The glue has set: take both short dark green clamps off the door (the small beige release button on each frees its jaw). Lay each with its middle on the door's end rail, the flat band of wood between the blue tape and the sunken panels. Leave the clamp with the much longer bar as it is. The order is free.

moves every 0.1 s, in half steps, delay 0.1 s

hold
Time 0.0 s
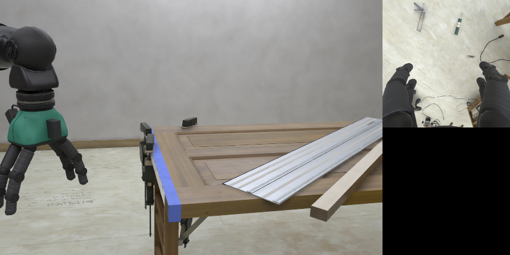C515 R434573402500600500555500584126t518426647i518574647m482574647r482426647e413511416

Rt500498499i500503499m500503499r500497499
Rt500490495i500510495m500510495r500490495
Rt500481488i500520489m500520489r500480489
Rt500477483i500524484m500524484r500476484
Rt500482485i500520486m500520486r500480486
hold
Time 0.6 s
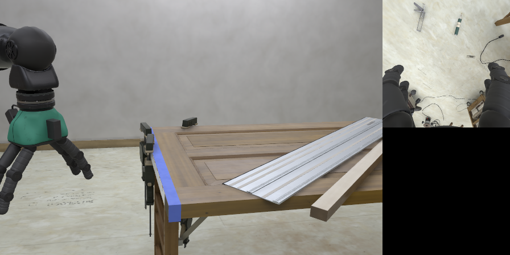C515 R434573402500600500555500584126t518408636i518591638m482591638r482409638e413511416

hold
hold
R501500502
R509500512501500497500
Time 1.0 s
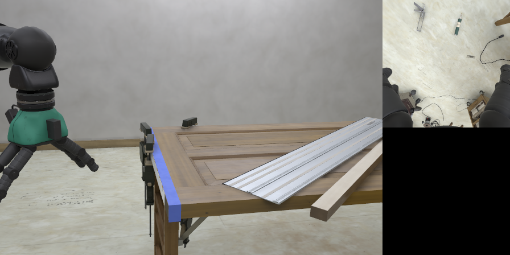C515 R434573402500600500555500584126t518399627i518602629m482602629r482398629e413511416

R519500527502502493500
R538498549501502487500
R555498571504502481500
R569494589507504478500
